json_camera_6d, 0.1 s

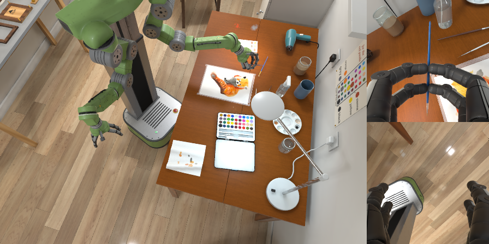R -418 85 1309, 9 50 86, -89 42 -15, 126, tips 18 -74 147, 18 74 147, -18 74 147, -18 -74 147. L 450 -362 1509, 72 42 55, -50 86 0, 0, tips 19 7 130, 18 -7 130, -18 -7 131, -18 9 131. Base. Camera 1352, -3 -41 -91
{"right": {"position": [-0.418, 0.085, 1.309], "rotation": [0.439, 0.759, -0.481, -0.894, 0.421, -0.152], "gripper": 0.126, "thumb": [0.018, -0.074, 0.147], "index": [0.018, 0.074, 0.147], "middle": [-0.018, 0.074, 0.147], "ring": [-0.018, -0.074, 0.147]}, "left": {"position": [0.450, -0.362, 1.509], "rotation": [0.472, 0.274, -0.838, -0.502, 0.865, 0.000], "gripper": 0.000, "thumb": [0.019, 0.007, 0.130], "index": [0.018, -0.007, 0.130], "middle": [-0.018, -0.007, 0.131], "ring": [-0.018, 0.009, 0.131]}, "base": [0.000, 0.000, 0.000]}

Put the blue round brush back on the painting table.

{"right": {"position": [-0.417, 0.084, 1.309], "rotation": [0.439, 0.759, -0.481, -0.894, 0.422, -0.152], "gripper": 0.126, "thumb": [0.018, -0.074, 0.147], "index": [0.018, 0.074, 0.147], "middle": [-0.018, 0.074, 0.147], "ring": [-0.018, -0.074, 0.147]}, "left": {"position": [0.438, -0.384, 1.518], "rotation": [0.371, 0.564, -0.738, -0.663, 0.717, 0.215], "gripper": 0.000, "thumb": [0.018, -0.007, 0.118], "index": [0.017, 0.018, 0.105], "middle": [-0.019, 0.016, 0.114], "ring": [-0.019, -0.015, 0.114]}, "base": [0.000, 0.000, 0.000]}
